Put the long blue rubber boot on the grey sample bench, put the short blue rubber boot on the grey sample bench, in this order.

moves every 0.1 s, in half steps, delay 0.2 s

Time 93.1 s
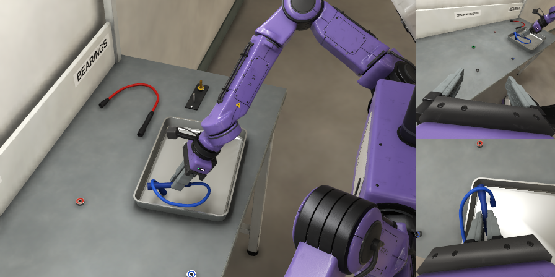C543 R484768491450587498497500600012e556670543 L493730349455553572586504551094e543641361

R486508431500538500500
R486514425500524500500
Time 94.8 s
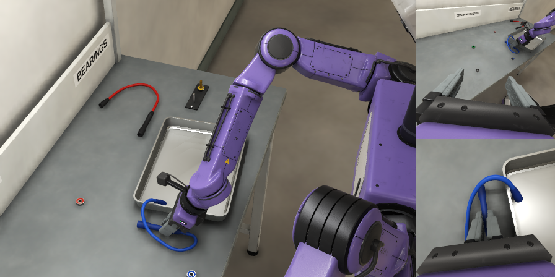C543 R479781469451587511521500598012e542682519 L493730349455553572586504551094e543641361

hold
hold
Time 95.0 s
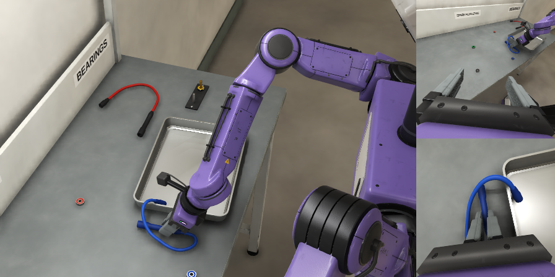C543 R479781469451587511521500598026e542682519 L493730349455553572586504551094e543641361

hold
hold
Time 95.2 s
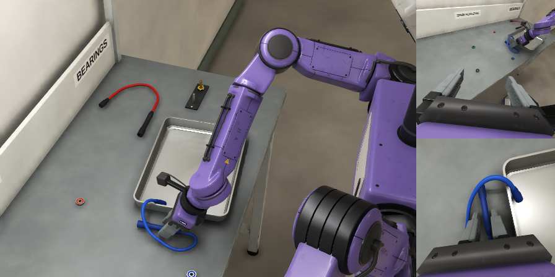C543 R479781469451587511521500598026e542682519 L493730349455553572586504551094e543641361

R502474500500498500500
R504452500500494498500
R504440502500482494500
R506446504501470488500
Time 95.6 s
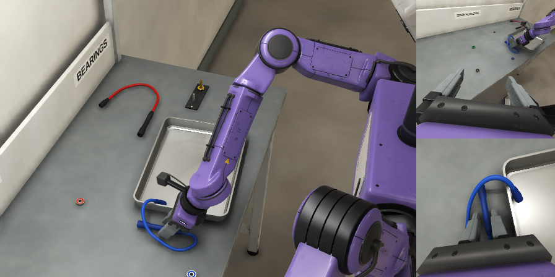C543 R479780469451587510521500598026e543681520 L493730349455553572586504551094e543641361

R504456506501460484500
R503464510501454482500
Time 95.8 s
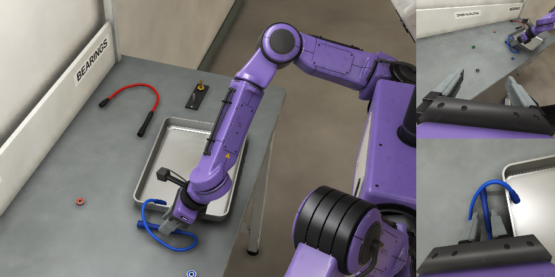C543 R480774469453588507514499599026e544678523 L493730349455553572586504551094e543641361

R501472516500452480500
R502476520500452480500
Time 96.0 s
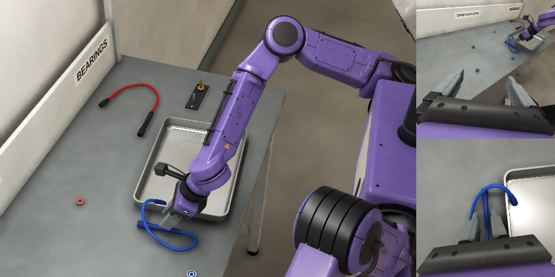C543 R480771469456590503502498600026e545676526 L493730349455553572586504551094e543641361

R500482524500452480500
R500486528503452482500
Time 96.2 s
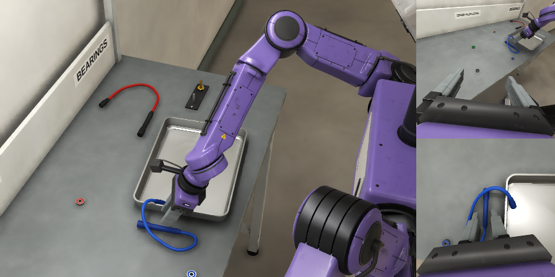C543 R480769471461592498490498599026e546676529 L493730349455553572586504551094e543641361

R498492530503452482500
R499496532503452482503
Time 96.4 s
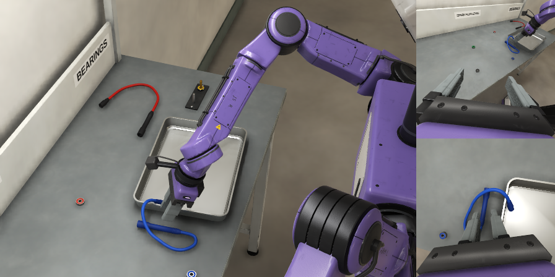C543 R480768472465594494480499598026e547677532 L493730349455553572586504551094e543641361

R499500532500452480500
R497500532500452480500
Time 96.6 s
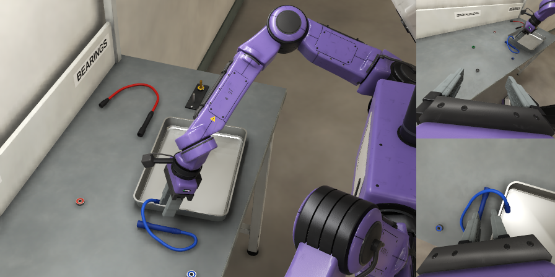C543 R480767475472596490465499594029e548678535 L493730349455553572586504551094e543641361

R495502535500452480500
R495502535500452480503
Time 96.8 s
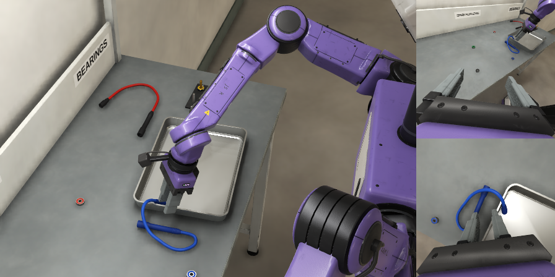C543 R480767478479597487453501588029e548680537 L493730349455553572586504551094e543641361

R493504533500452480500
R492504531503452482500
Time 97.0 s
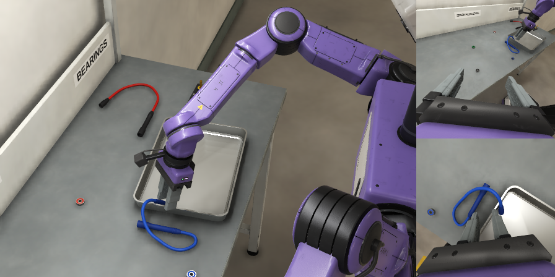C543 R479767480486598486443504582032e548682537 L493730349455553572586504551094e543641361

R490506531503452482500
R490506531503452482500
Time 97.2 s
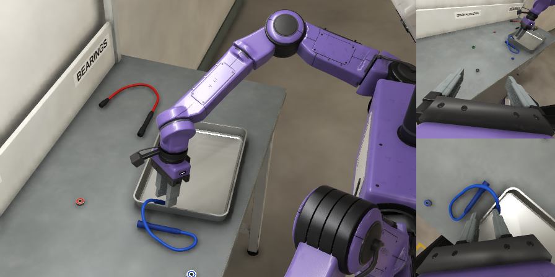C543 R479768482491598484435506576032e547684537 L493730349455553572586504551094e543641361

R486506531503452482500
R486508531502452480503
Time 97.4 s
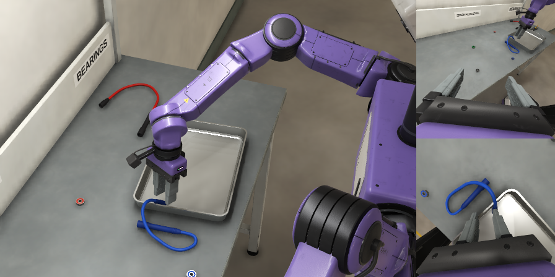C543 R478768485499599485425510565032e546686535 L493730349455553572586504551094e543641361

R484508531502452480500
R486510527501454482500
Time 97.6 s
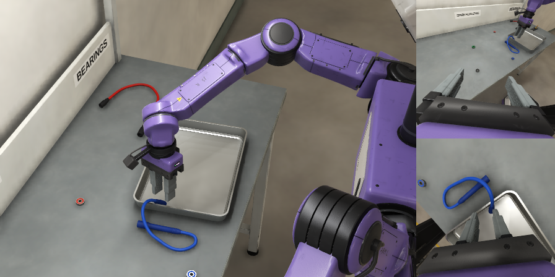C543 R477769487505599485419512558032e544688532 L493730349455553572586504551094e543641361

R489506519501466488500
R495504510499480492500
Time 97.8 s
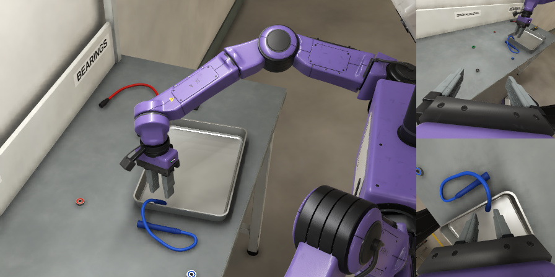C543 R476769490512598487413517547035e543691527 L493730349455553572586504551094e543641361

hold
hold
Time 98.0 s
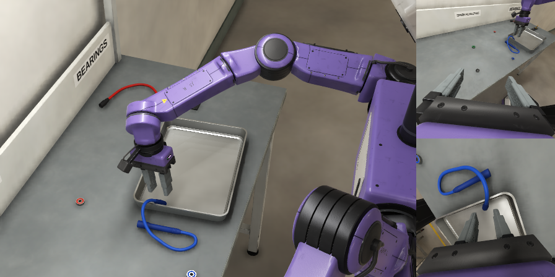C543 R475770491517598488410520539035e542692524 L493730349455553572586504551094e543641361

hold
hold
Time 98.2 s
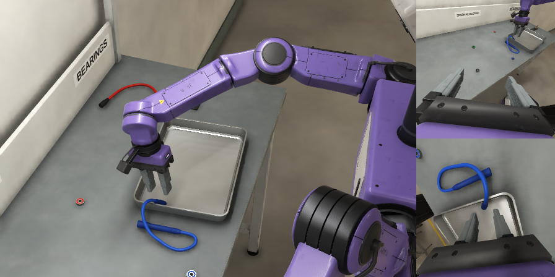C543 R475770491518598489409521537035e541693524 L493730349455553572586504551094e543641361

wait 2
R504516496
R505534490502500502500
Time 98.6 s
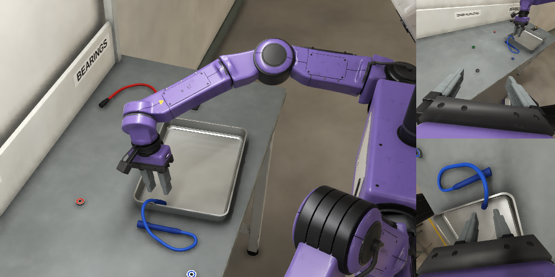C543 R475770491518598489409521537035e541693523 L493730349455553572586504551094e543641361

R509546487
R507546485
